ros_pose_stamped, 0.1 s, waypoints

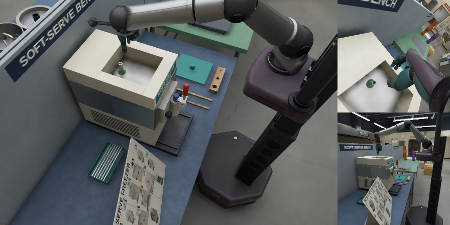R 626 280 479, 1 1 -100, 54 -84 0, 40, tips 15 19 124, 24 75 125, 7 75 125, -10 40 66, -21 39 59. Base. Camera 68 858 1188, 28 -48 -83, -83 -55 4
pose: {position: {x: 0.6258, y: 0.2800, z: 0.4785}, orientation: {x: -0.959, y: -0.283, z: -0.008, w: 0.003}}
gripper: {position: 0.0405}
thumb: {thumb_x: 0.0146, thumb_y: 0.0193, thumb_z: 0.1242}
index: {index_x: 0.0241, index_y: 0.0746, index_z: 0.1252}
middle: {middle_x: 0.0068, middle_y: 0.0749, middle_z: 0.1254}
ring: {ring_x: -0.0100, ring_y: 0.0404, ring_z: 0.0657}
little: {little_x: -0.0209, little_y: 0.0389, little_z: 0.0592}
base: {forward: 0.0000, left: 0.0000, turn_left: 0.000}

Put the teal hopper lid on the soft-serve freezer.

pose: {position: {x: 0.6129, y: 0.2147, z: 0.5029}, orientation: {x: -0.934, y: -0.357, z: -0.017, w: 0.025}}
gripper: {position: 0.0445}
thumb: {thumb_x: 0.0146, thumb_y: 0.0169, thumb_z: 0.1241}
index: {index_x: 0.0240, index_y: 0.0765, index_z: 0.1251}
middle: {middle_x: 0.0068, middle_y: 0.0769, middle_z: 0.1253}
ring: {ring_x: -0.0100, ring_y: 0.0404, ring_z: 0.0658}
little: {little_x: -0.0214, little_y: 0.0395, little_z: 0.0589}
base: {forward: 0.0000, left: -0.0002, turn_left: 0.000}
